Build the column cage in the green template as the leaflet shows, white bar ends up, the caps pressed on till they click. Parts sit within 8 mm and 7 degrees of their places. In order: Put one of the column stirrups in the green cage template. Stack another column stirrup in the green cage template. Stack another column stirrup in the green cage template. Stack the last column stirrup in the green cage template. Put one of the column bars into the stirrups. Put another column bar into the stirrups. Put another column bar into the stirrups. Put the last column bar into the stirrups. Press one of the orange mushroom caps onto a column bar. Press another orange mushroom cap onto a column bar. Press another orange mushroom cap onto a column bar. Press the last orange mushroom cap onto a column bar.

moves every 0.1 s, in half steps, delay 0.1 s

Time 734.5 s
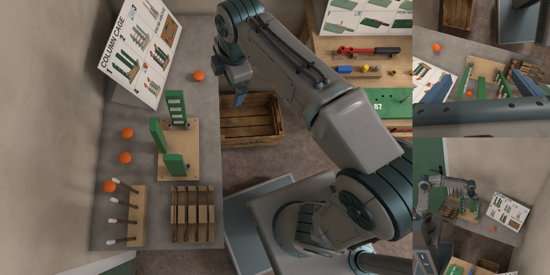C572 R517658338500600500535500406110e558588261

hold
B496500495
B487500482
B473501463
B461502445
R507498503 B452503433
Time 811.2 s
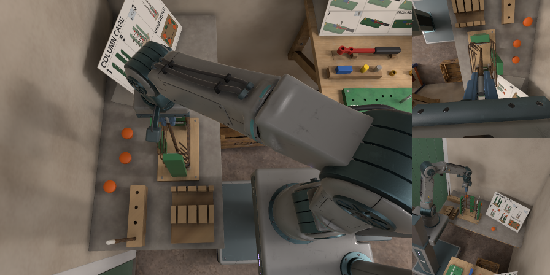C572 R480659313500600500400500498009e544567264

R519572482
R534532469
R538504465
R535498467
R520498480
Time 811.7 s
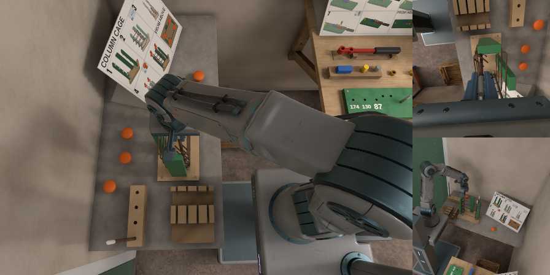C572 R486675307500600500400500498009e542567262

hold
hold
hold
hold
R501502498
R500506496
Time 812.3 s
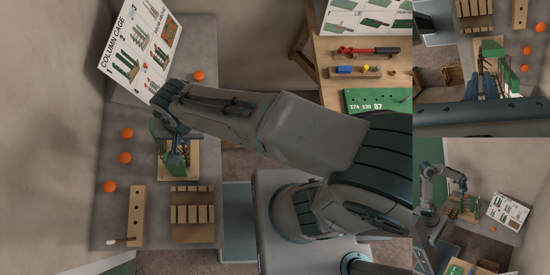C572 R487675305500600500400500498009e546566263

R500512496
R501520498
R502532501
R499540502
R499544502
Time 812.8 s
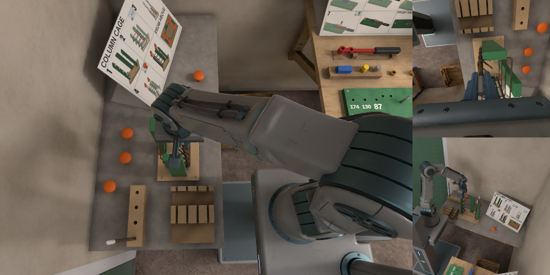C572 R488679305500600500400500498009e543567262

R499540502
R500526500
hold
hold
R500502500500500500526
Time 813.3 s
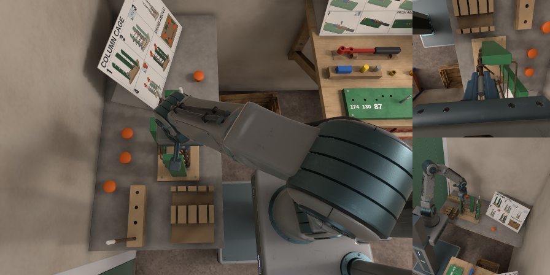C572 R487687305501600500400501498009e536569262

hold
hold
hold
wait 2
R500496500
R500476500
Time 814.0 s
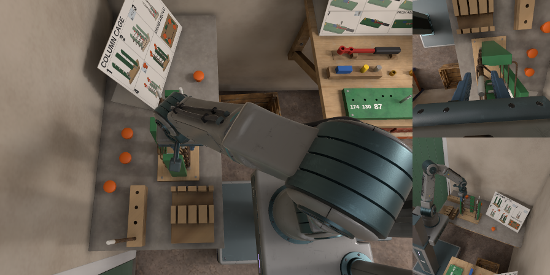C572 R487687305501600500400501498035e536569262

R500450500
R496422494
R488410483
R470434456
R450470427
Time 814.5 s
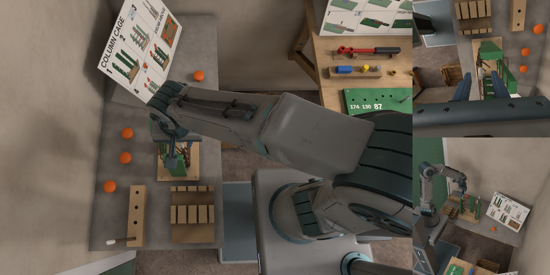C572 R486673304500600500400500498035e547566262

R436496409
R433504406
R435504407
R436504408
R435504407500500500500
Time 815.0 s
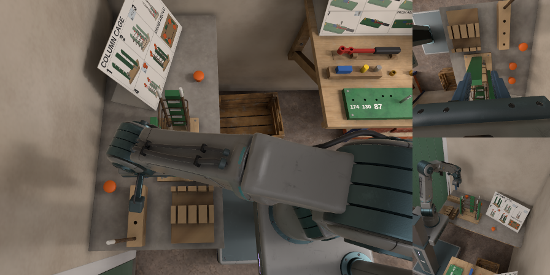C572 R470670281501600500400501498035e543567257

R435504407
R435502407
R436502408e458522452
R438504408
R438504413
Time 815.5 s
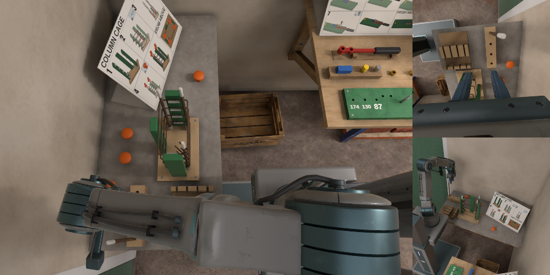C572 R454671258501600501400501498035e532571247

R449502429
R464502449
R482500472
R493500490
hold
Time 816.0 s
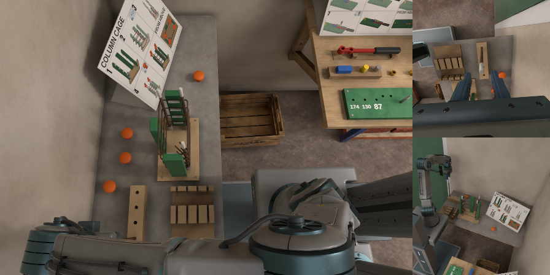C572 R444671244501600501400501498035e524576239

hold
hold
R500522500
R500544500
R500564500
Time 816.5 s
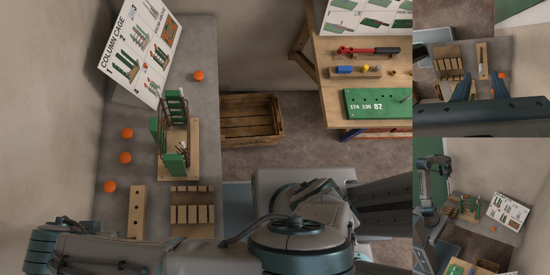C572 R444673244501600500400501498035e524577239

R500568500
R502562501
R502548501
R500526500
hold
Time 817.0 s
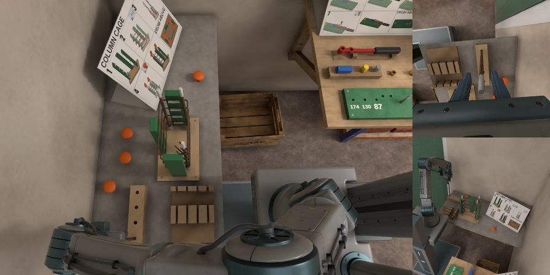C572 R445688244501600501400501498035e518581237

R499500502
hold
hold
R500500500500500500464
hold
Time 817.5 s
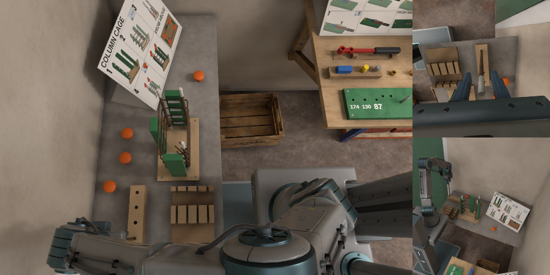C572 R444689244501600500400501498035e517581237

hold
hold
R500486500
R500460500
R500428500
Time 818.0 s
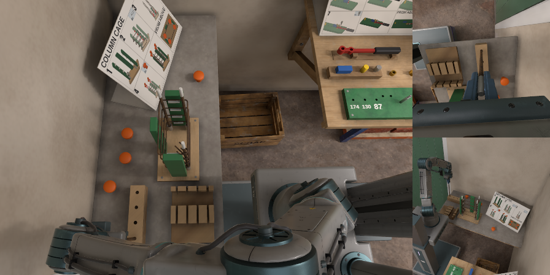C572 R444688244501600501400501498010e518581237

R502400501
R503386503
R503380503
R502382505
R504382506
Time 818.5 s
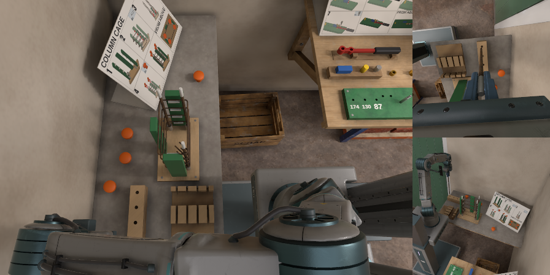C572 R445662244501600500400501498010e527575241

R507382510500502500500
R507382514
R512386527
R518396543
R529410562
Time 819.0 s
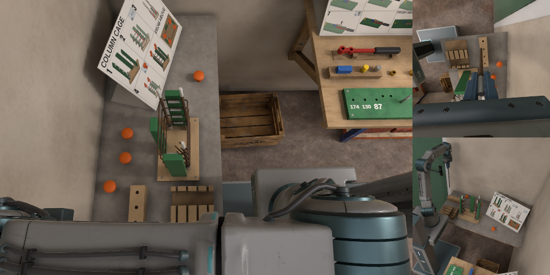C572 R447633248501600501400501499010e534571246

R537428578
R543448594
R546468602
R547486605
R548494607
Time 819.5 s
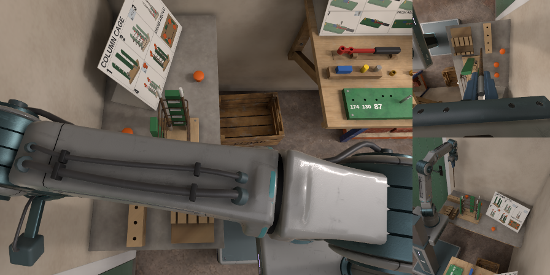C572 R457619270501600500400501499010e542567254

R548498607
R548498607
R548498607502500501500
R548498607
R543498594
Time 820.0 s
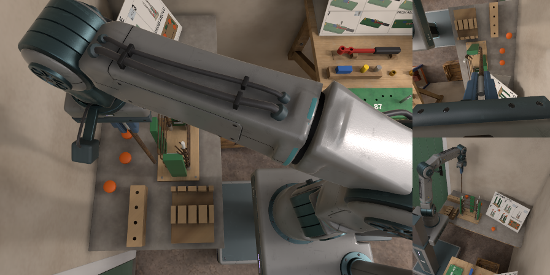C572 R469619297501600500400501499010e549565261

R532498574
R520498544
R509498519
hold
hold
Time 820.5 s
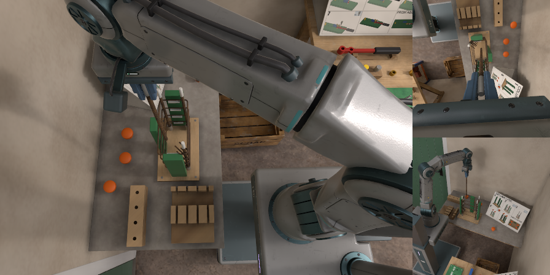C572 R475618310501600501400501499010e550565263

hold
R500500500
R500504500
R499524497
R498548495
R495578491
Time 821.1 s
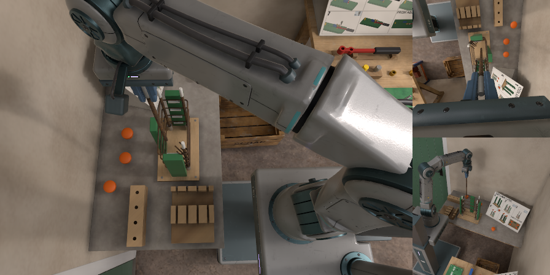C572 R475620310500600501400500499010e550565263

R495600491
R493612490498500499500
R493612490e466506487
R493612490
R494610489500498500500
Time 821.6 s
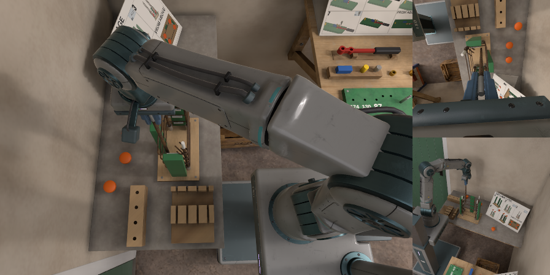C572 R473647308500600500400500499010e546566262

R493602490
R493592490
R493574490
R493556490
R495530496
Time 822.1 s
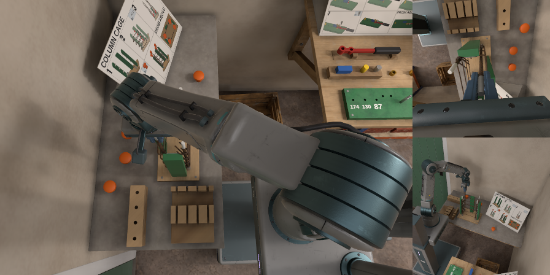C572 R472670306500600500400500498010e535569260

hold
hold
hold
hold
R496500498
R493502497
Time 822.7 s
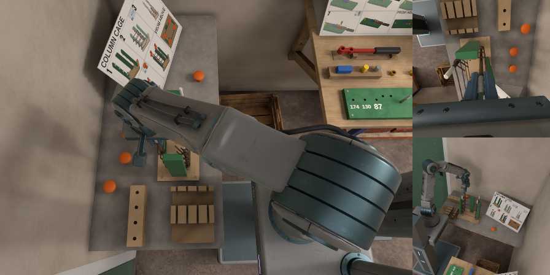C572 R471674305500600500400500498010e532570259

R493508497
R496514498
R501520498
R500522500
R500530500
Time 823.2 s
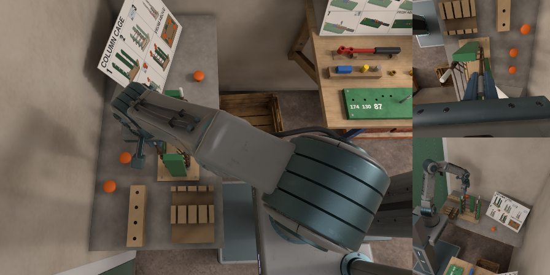C572 R470676304500600500400500498010e530571259

R502540501
R502544501
R502540501
R502526501
hold
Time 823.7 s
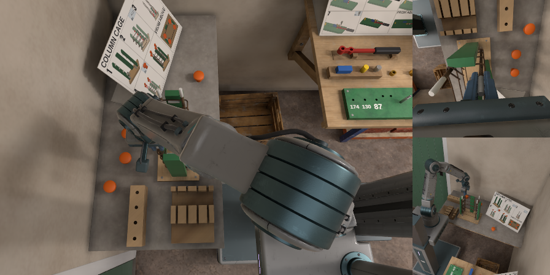C572 R470686305500600500400500498010e524574259

hold
hold
hold
R500502500500500500540
R500502500500500500540
R500502500500500500540
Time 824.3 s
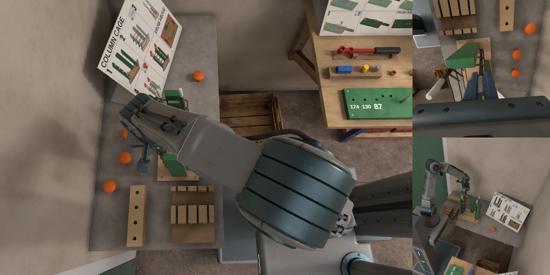C572 R470687305500600500400500498017e523574260

R500500500500500500514
hold
R500500500
R500488500
R500464500
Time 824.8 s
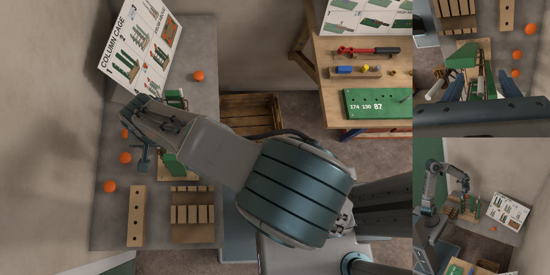C572 R470687305500600500400500498062e523574260

R498434505
R493412515
R478422538
R462452570
R448482595
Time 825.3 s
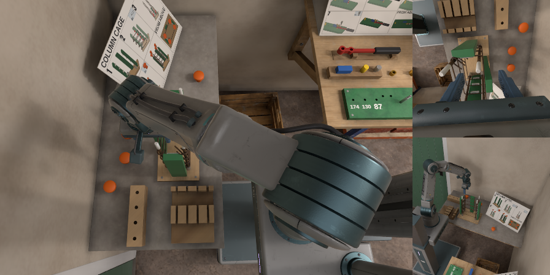C572 R469674306500600500400500498062e530571260

R445492602
R446500601
R445508598
R440532589
R440556574
